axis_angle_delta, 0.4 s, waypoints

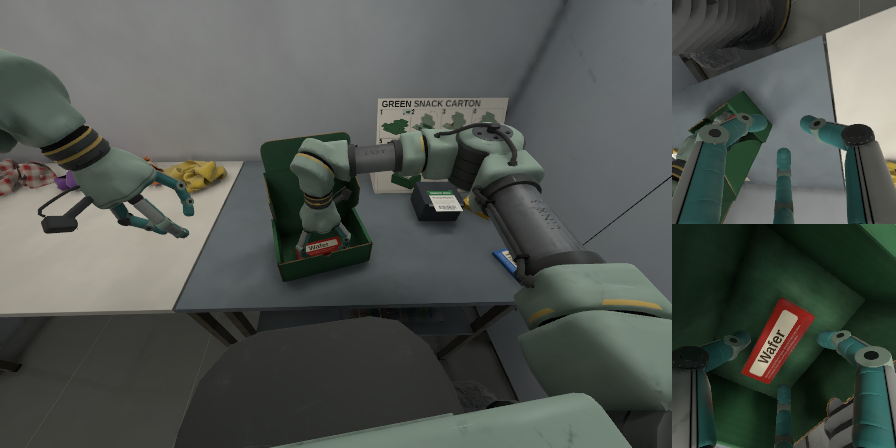R 474 -25 843, 0 0 -100, -99 -16 0, 84, tips 0 -50 146, 43 25 147, -43 25 147. L 436 247 1001, 7 -25 -97, -8 96 -25, 44, tips 0 29 146, 27 -15 147, -26 -15 146. Base. Head -8 46. Camera 106 -10 1304, 68 -10 -72, -14 -99 0

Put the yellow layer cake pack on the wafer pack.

right position: -4.3 -5.4 8.0; rotation: -0.13 0.48 -0.87 0.6; gripper: 8.8; thumb: 0.0 -0.2 0.0; index: 0.2 0.1 0.0; middle: -0.2 0.1 0.0
left position: 0.0 0.0 0.0; rotation: 0.66 -0.71 0.24 0.5; thumb: 0.0 0.0 0.0; index: 0.0 0.0 0.0; middle: -0.1 -0.1 0.0
